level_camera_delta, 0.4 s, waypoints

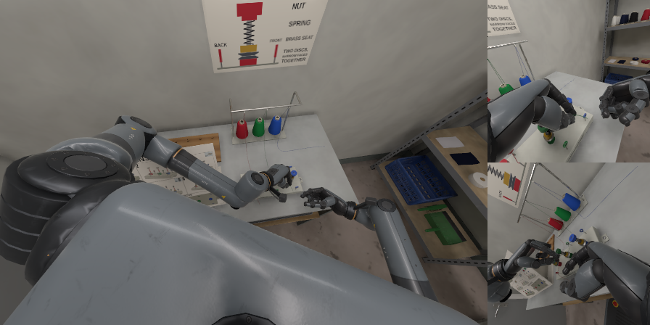R 233 613 164, -99 4 -15, -12 46 88, 5, tips 17 32 123, 25 61 125, 6 44 75, -13 40 66. L 171 608 229, 48 87 -12, -43 11 -90, 0, tips 16 -42 123, 24 -51 125, 6 -44 69, -13 -41 61. Base. Head 22 62. Camera 741, 0 88 47, 100 0 0

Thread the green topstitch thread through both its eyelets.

R488511494468515507501t500500500i500500500m500500500r500500500 L500501504518519524500t501498499i499503499m500500500r500500500 B500500500
